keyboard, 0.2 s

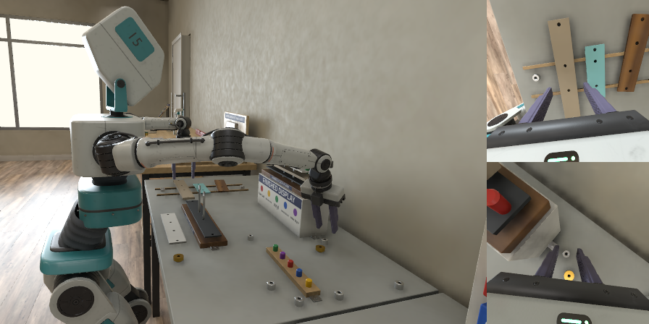R 296 415 1033, 26 91 31, 76 0 -65, 45. L -276 396 1561, 1 100 0, 94 -1 33, 79. Base. Camera 477, 1 20 98, 100 -4 0

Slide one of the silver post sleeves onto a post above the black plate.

L> a3 f12 w12
